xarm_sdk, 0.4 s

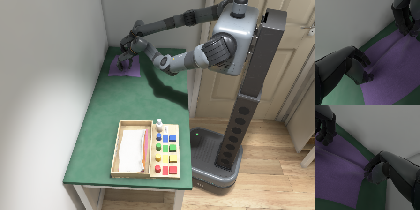R 762 -166 38, -1 0 -100, 92 38 -1, 0, tips 17 46 121, 25 58 124, 6 57 124, -13 53 121. L 688 -16 34, 0 1 -100, -92 -38 0, 31, tips 17 -23 123, 26 -71 124, 6 -71 124, -15 -72 121. Base. Camera -38 1127 1051, 27 -64 -72, -92 -40 0
right.set_servo_cartesian([761.6, -165.6, 37.9, -179.7, -0.2, 112.5])
right.set_gripper_position(0)
right.move_thumb(17.0, 46.1, 120.6)
right.move_index(24.5, 58.3, 124.4)
right.move_middle(5.6, 57.0, 124.2)
right.move_ring(-13.1, 52.8, 121.2)
left.set_servo_cartesian([688.4, -16.4, 33.7, 180.0, 0.6, -67.5])
left.set_gripper_position(277)
left.move_thumb(16.9, -23.0, 123.4)
left.move_index(25.7, -70.7, 124.4)
left.move_middle(5.6, -70.9, 124.4)
left.move_ring(-14.8, -71.6, 120.7)
base.move(0.0, 0.0, 0.0)

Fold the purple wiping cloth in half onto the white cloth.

right.set_servo_cartesian([761.6, -165.4, 37.7, -179.7, -0.2, 112.5])
right.move_thumb(21.1, 70.3, 107.4)
right.move_index(23.1, 40.2, 116.7)
right.move_middle(5.6, 47.1, 119.3)
right.move_ring(-13.2, 52.8, 121.2)
left.set_servo_cartesian([689.1, -19.2, 33.3, 180.0, 0.6, -68.0])
left.set_gripper_position(311)
left.move_thumb(16.9, -21.0, 123.4)
left.move_index(25.6, -72.7, 124.3)
left.move_middle(5.6, -72.9, 124.3)
left.move_ring(-14.3, -72.2, 120.7)
